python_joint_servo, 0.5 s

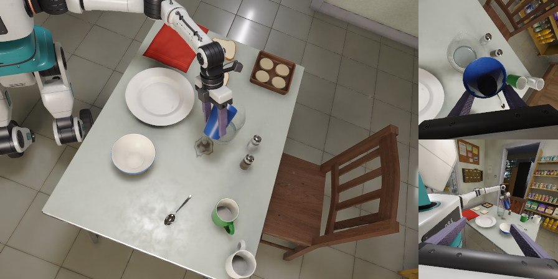R joints 57 33 -6 124 -62 86 -2, 309 -58 438, -7 95 -30, 100 5 -8, 128. L joints 91 80 -76 68 83 -81 -85, 500 655 203, 37 11 -92, 88 29 39, 68. Torso joints 289. Camera 943 345 1134, -38 26 -89, 28 95 16
right.servo_j([0.996, 0.572, -0.103, 2.160, -1.081, 1.501, -0.038])
right.gripper.move(0.128)
left.servo_j([1.587, 1.395, -1.321, 1.187, 1.445, -1.418, -1.478])
left.gripper.move(0.068)
torso.move(0.289)

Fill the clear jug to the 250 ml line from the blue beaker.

left.servo_j([1.550, 1.437, -1.338, 1.531, 1.274, -1.345, -1.482])
left.gripper.move(0.065)
